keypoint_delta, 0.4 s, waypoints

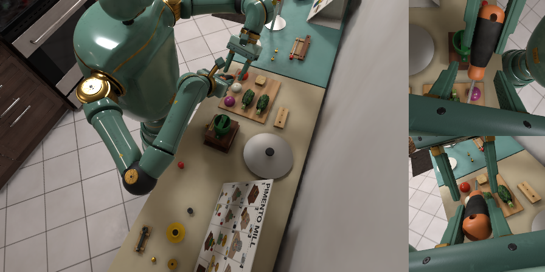R 44 637 533, 52 58 63, 78 0 -63, 32. L 74 648 571, -37 81 -45, -78 0 63, 55. Base. Camera 940, -5 90 43, 100 5 0

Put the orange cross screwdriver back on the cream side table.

R499501499509497495494497507 L494513493501500501501500501 B500500500
